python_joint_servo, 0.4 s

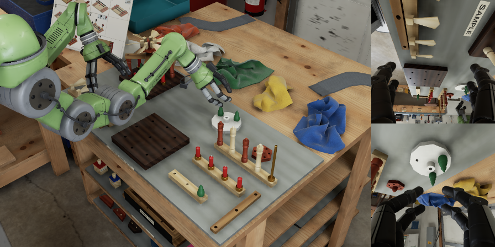R joints -14 31 24 48 113 100 119, 727 -190 989, 43 -49 -76, 75 66 -1, 32, tips 18 -24 146, 18 24 146, -18 23 146, -18 -23 146. L joints 10 -18 75 57 152 149 -53, 491 144 1008, 4 -50 -87, 100 9 0, 126, tips 18 74 147, 18 -74 147, -18 -74 147, -18 74 147. Torso joints 770. Base. Camera -177 -999 1885, 51 57 -64, 73 -68 -2
right.servo_j([-0.238, 0.550, 0.413, 0.843, 1.980, 1.748, 2.076])
right.gripper.move(0.032)
right.move_thumb(0.018, -0.024, 0.146)
right.move_index(0.018, 0.024, 0.146)
right.move_middle(-0.018, 0.023, 0.146)
right.move_ring(-0.018, -0.023, 0.146)
left.servo_j([0.176, -0.309, 1.301, 1.003, 2.646, 2.607, -0.924])
left.gripper.move(0.126)
left.move_thumb(0.018, 0.074, 0.147)
left.move_index(0.018, -0.074, 0.147)
left.move_middle(-0.018, -0.074, 0.147)
left.move_ring(-0.018, 0.074, 0.147)
torso.move(0.770)
base.move(0.000, 0.000, 0.000)

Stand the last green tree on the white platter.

right.servo_j([-0.155, 0.172, 0.696, 1.166, 1.887, 2.023, 1.793])
right.gripper.move(0.033)
right.move_thumb(0.019, -0.025, 0.146)
right.move_middle(-0.018, 0.025, 0.147)
left.servo_j([0.176, -0.307, 1.299, 1.002, 2.647, 2.605, -0.923])
